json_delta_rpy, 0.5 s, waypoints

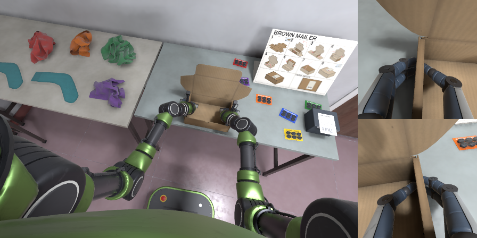R 627 -182 807, 73 -14 -67, -15 -99 4, 6, tips 0 -9 145, 12 13 147, -12 16 145. L 638 47 808, 72 -1 -69, -5 -100 -4, 6, tips 0 15 144, 12 -8 146, -12 -8 146. Base. Camera 95 10 1642, 46 8 -89, 17 -99 0

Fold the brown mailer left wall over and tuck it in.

{"right": {"position": {"x": 13.4, "y": 9.0, "z": -0.8}, "rotation": {"roll": -0.2, "pitch": -0.1, "yaw": -0.4}, "grip": 0.00, "thumb": {"thumb_x": 0.0, "thumb_y": 2.3, "thumb_z": -0.7}, "index": {"index_x": 0.0, "index_y": -10.6, "index_z": -4.6}, "middle": {"middle_x": 0.0, "middle_y": 2.0, "middle_z": 0.0}}, "left": {"position": {"x": 16.3, "y": 7.2, "z": -0.7}, "rotation": {"roll": -0.1, "pitch": -0.5, "yaw": -1.0}, "grip": 0.00, "thumb": {"thumb_x": 0.0, "thumb_y": -2.9, "thumb_z": -1.0}, "index": {"index_x": 0.0, "index_y": 6.4, "index_z": -2.4}, "middle": {"middle_x": 0.0, "middle_y": 3.4, "middle_z": -1.0}}, "base": {"forward": 0.1, "left": 0.0, "turn_left": 0.0}}
